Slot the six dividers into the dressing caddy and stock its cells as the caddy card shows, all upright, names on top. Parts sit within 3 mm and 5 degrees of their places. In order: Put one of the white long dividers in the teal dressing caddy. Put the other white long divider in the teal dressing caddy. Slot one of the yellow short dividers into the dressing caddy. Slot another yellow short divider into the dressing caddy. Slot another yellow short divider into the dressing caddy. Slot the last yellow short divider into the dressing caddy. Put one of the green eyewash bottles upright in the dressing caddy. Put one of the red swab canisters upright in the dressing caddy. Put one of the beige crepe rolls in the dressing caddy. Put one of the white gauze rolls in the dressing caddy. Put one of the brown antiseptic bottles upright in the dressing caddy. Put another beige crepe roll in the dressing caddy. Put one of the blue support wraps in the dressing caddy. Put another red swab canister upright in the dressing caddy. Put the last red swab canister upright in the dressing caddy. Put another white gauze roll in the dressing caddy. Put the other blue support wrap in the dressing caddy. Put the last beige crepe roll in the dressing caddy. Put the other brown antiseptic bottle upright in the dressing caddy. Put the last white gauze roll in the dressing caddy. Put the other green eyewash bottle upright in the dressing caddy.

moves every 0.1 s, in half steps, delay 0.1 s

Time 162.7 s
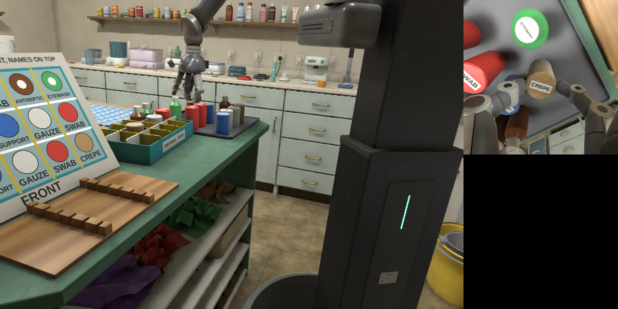C519 R466558573500600500450500587042t500466676i530621660m500532678r470619662e529426531

Ri500492506m500466487r500492506
R500496500t500522493i500492506m500467488r500493505
R500478500500498500500t500521493i500492505m500468488r500495503
R501456497500496500500i500492505r500498501
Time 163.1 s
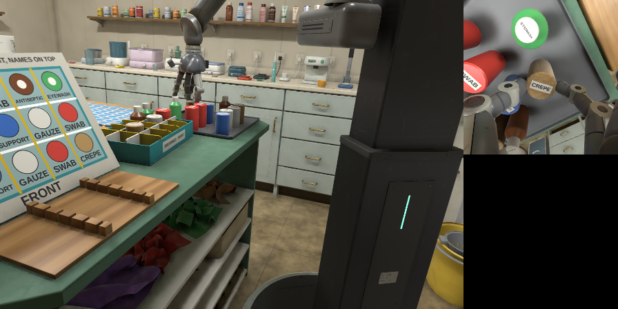C519 R466558573500600500450500586042t500467676i530612667m500532678r470608670e529426530

R499436491500492500500t500521494i500492505m500468489
R498424480499488498500i500492505m500469489e518448487
R494422456499484498500i500492505
R489430432500482500500t500520494i500492504
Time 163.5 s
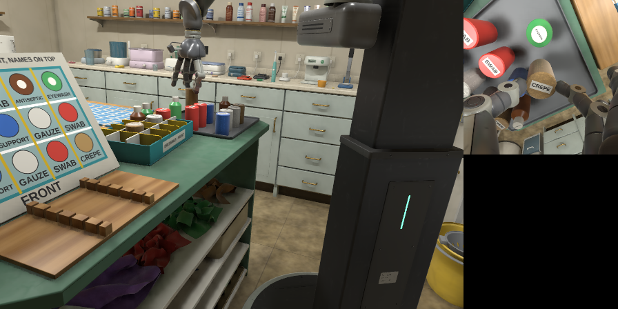C519 R466543569500600500443500582042t500467676i530603673m500532678r470603673e533416528

R484448409500482500500
R484470399499482498500
R483488395499482498500i500498501
R484496392499482498500
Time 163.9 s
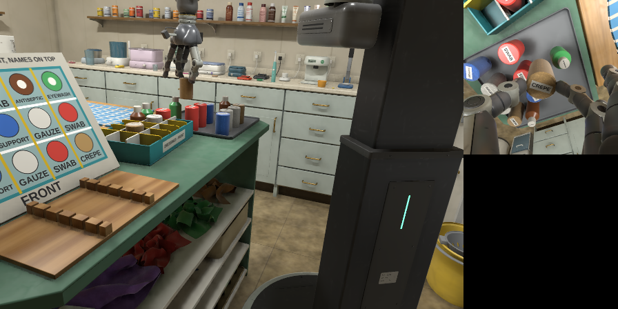C519 R462533549500600500432499574042t500467676i530596676m500532678r470603673e534403520

R484500392499482498500
R485502394499482498500
R483502395499482498500
R482502393498482501500
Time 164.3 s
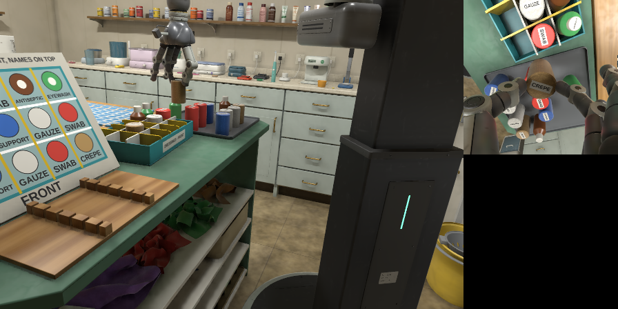C519 R459533525500600500423500563042t500467676i530595676m500532678r470603673e530398510

R484502392498482501500
R485502394499482498500
R484502392499482498500e478498462
R484502392500480500500e480498460
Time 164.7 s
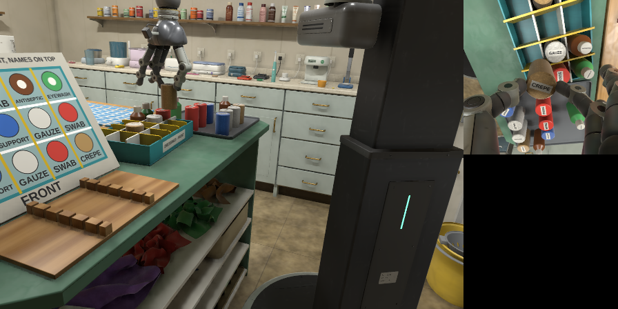C519 R455534501501600500414501552042t500467676i530595676m500532678r470603673e525395500

R485502394500482500500e478500457
R485502394500482500500e477502455
R483502395498482501500e477506455
R484504397498482501500e477508455
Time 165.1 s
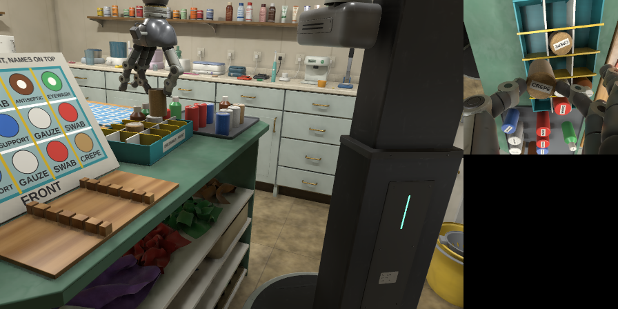C519 R451535477501600500408500539042t500467676i530595676m500532678r470603673e520395491

R487506407500484500500e479512459
R488508423500486500500
R491512441498490501500
R494514460498494501500
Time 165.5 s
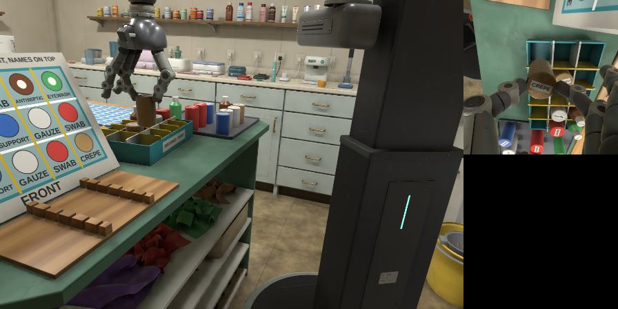C519 R448536458501600500404501528042t500467676i530595676m500532678r470603673e515398481

R498510480500496500500
hold
hold
hold
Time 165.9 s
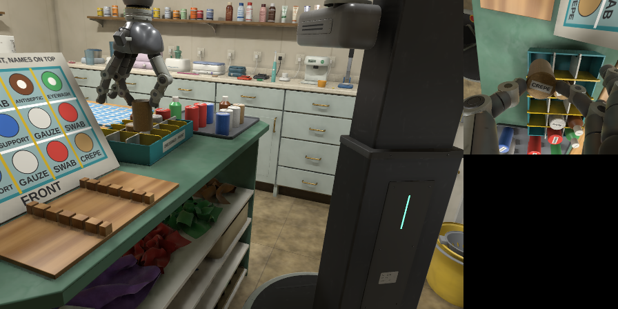C519 R447538454501600500403501525042t500467676i530595676m500532678r470603673e513400479

hold
R501514502
R499532503499500503500
R499548503
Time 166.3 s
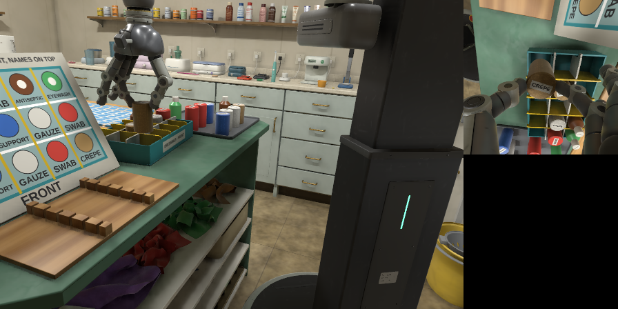C519 R447540454500600500403500525042t500467676i530595676m500532678r470603673e512400479

R501556502
R502560499
R500556500
R501542502
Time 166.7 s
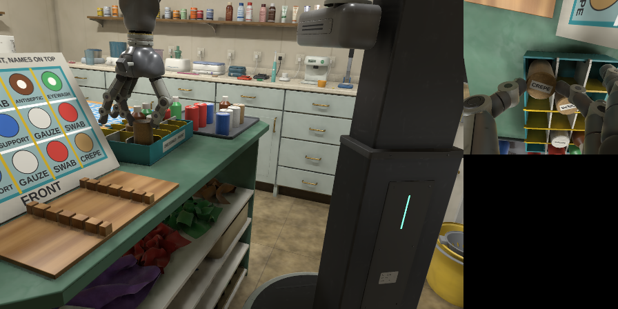C519 R447553454500600500403500525042t500467676i530595676m500532678r470603673e508408478

R501528502
R500514500
hold
R502502499
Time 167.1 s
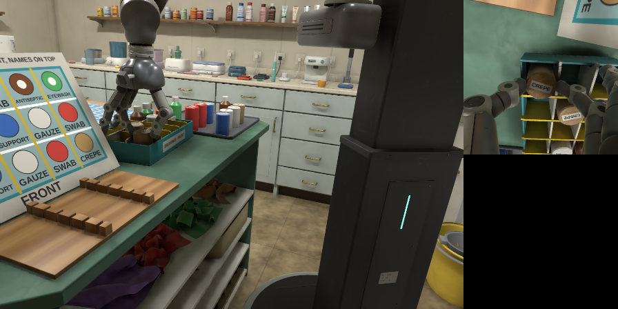C519 R447558454499600500403499525042t500467676i530595676m500532678r470603673e505412478

hold
R500500500
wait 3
Rt500517495m500473491
Rt500507498m500488497r500502499
Rt500499500m500501500r500501500
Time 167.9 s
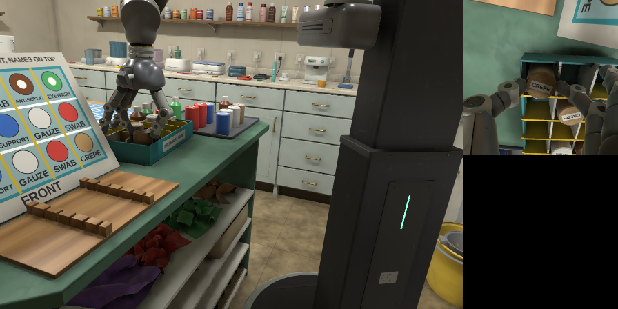C519 R447558454499600500403499525042t500467676i530595676m500532678r470603673e505412478

Rt500498500m500502500
Rt500497500m500503500
Rt500496500m500503500r500499500
Rt500495500i500512494m500505500r500509494
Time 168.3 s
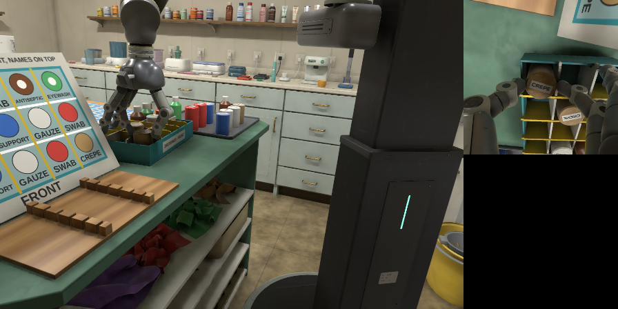C519 R447559454499600500403499525048t500464676i530595676m500535678r470603673e505412478

Ri500517491m500503500r500514491
Ri500517490r500518487
Ri500515490r500511492
R500498500i500512491r500509493
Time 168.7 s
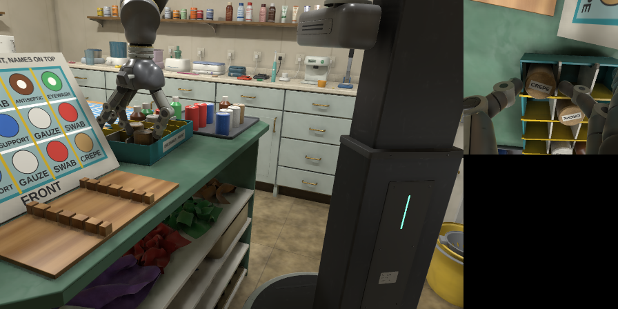C519 R447559454499600500403499525055t500460676i530611668m500538678r470616664e505412478

R500482500i500511491r500505496
R501464502r500505496
R509452520502502499500i500504496
R517452546502504499500i500504496
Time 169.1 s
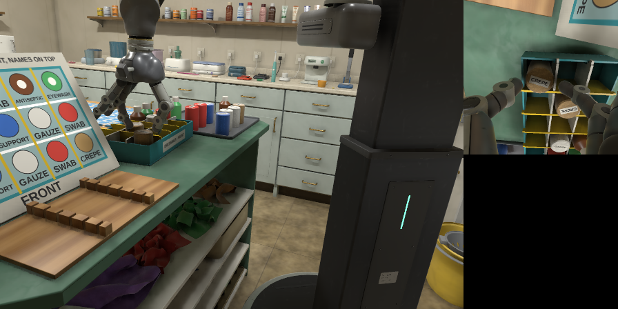C519 R447553455499600500403499525055t500460676i530621660m500538678r470623659e507409478

R524462573500506500500r500502498
R529474592499506498500i500503497
R531484600499506498500
R532492602499508498500r500503497
